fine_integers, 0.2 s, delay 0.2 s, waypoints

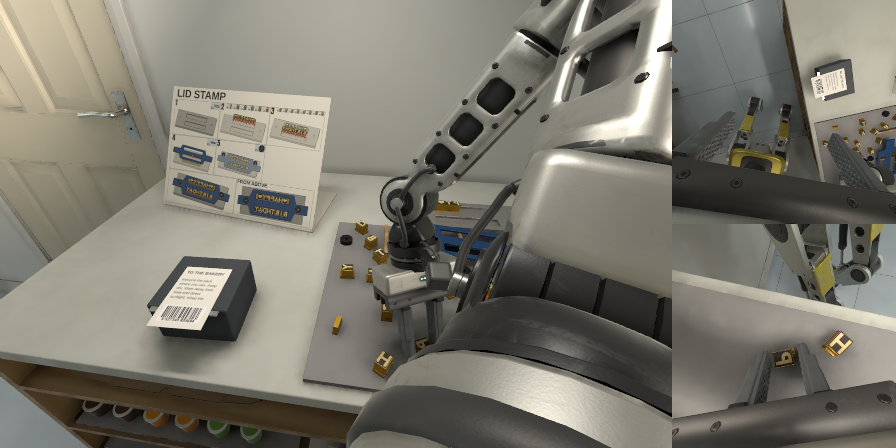R 137 -349 893, -35 25 -90, 59 81 0, 32. L 402 -42 1276, 0 0 -100, 0 -100 0, 110. Base. Head -55 35. Camera 91 -72 1278, 47 -67 -58, -82 -58 0
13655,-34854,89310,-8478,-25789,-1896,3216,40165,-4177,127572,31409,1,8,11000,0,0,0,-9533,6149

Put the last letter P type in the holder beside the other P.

13667,-34859,89332,-8358,-25842,-1876,1232,40161,-4172,127568,31409,2,6,11000,0,3,0,-9486,6142
